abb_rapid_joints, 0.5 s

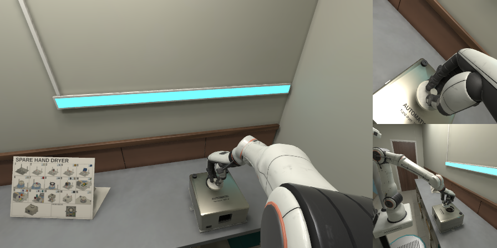R joints 29 -7 127 29 44 -80, 511 -132 194, 0 0 -100, 98 22 0, 7, tips 21 52 176, 34 79 178, 9 82 177, -15 61 80, -31 60 73. Torso joints 541. Base. Camera 29 131 777, 86 -21 -47, -24 -97 0
MoveAbsJ [28.7,-6.8,126.7,28.6,44.0,-80.3], vmax, fine, tool0;
g_MoveTo 6.9;
Set_thumb [21.0,52.1,176.2];
Set_index [34.0,78.5,178.3];
Set_middle [9.2,82.1,177.3];
Set_ring [-14.6,60.9,79.7];
Set_little [-31.3,59.5,72.6];
Set_torso [540.9];
Set_base [0.0,0.0,0.0];

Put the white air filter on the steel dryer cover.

MoveAbsJ [28.6,-6.8,126.7,28.5,43.9,-80.1], vmax, fine, tool0;
g_MoveTo 0.0;
Set_thumb [22.9,68.6,171.0];
Set_index [31.8,69.6,175.2];
Set_middle [8.8,74.2,174.1];
Set_ring [-14.7,60.8,79.2];
Set_little [-30.7,59.4,72.6];
Set_base [-0.3,-22.1,0.0];
